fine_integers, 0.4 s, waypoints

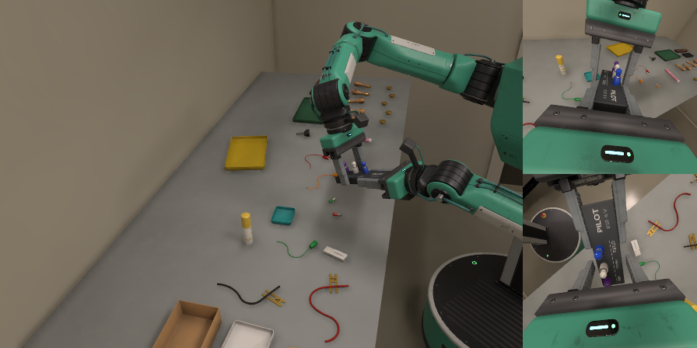R 634 -212 198, -5 40 -92, 99 14 1, 59. L 628 -165 211, 14 -92 -37, -99 -15 0, 43. Camera 1309 458 832, -43 -71 -55, -83 55 -7
63447,-21154,19804,-18395,-21271,-3943,5946,62768,-16517,21105,16085,-13907,10929,4334

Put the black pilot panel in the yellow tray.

63452,-21075,19704,-18424,-21279,-3831,1946,62753,-16500,21136,16079,-13905,10937,3348
